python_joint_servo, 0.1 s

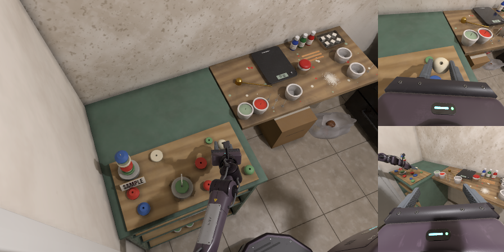R joints 57 128 -111 109 36 56 -102, 313 -479 1127, 79 58 -21, 60 -80 3, 110. L joints 44 48 -72 97 -9 -31 -108, 625 119 956, 76 -31 -57, -37 -93 0, 41. Torso joints 826. Base. Camera 245 452 2033, 42 -20 -88, -42 -91 0
right.servo_j([0.993, 2.229, -1.941, 1.906, 0.630, 0.982, -1.772])
right.gripper.move(0.110)
left.servo_j([0.771, 0.830, -1.249, 1.693, -0.164, -0.540, -1.892])
left.gripper.move(0.041)
torso.move(0.826)
base.move(0.000, 0.000, 0.000)

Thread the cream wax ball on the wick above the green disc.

right.servo_j([0.994, 2.227, -1.941, 1.904, 0.629, 0.981, -1.771])
left.servo_j([0.756, 0.971, -1.205, 1.832, -0.204, -0.577, -1.817])
left.gripper.move(0.032)
